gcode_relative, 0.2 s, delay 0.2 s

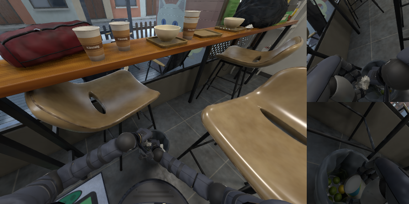R 437 8 363, 4 0 -100, 98 22 3, 49, tips 16 13 124, 21 75 125, 4 78 125, -12 74 122, -28 74 109. L 385 36 597, 1 -1 -100, -83 55 -2, 9, tips 14 -30 125, 21 -58 126, 3 -50 127, -13 -47 122, -27 -49 109. Base. Head 0 45. Camera 131 0 1184, 71 0 -71, 0 -100 0

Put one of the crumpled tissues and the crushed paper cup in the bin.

T1 G91 G1 X16.5 Y-1.0 Z-17.4 A0.0 B0.0 C0.0 S34.2
T2 G91 G1 X0.0 Y0.0 Z0.0 A0.0 B0.0 C0.0 S0.0
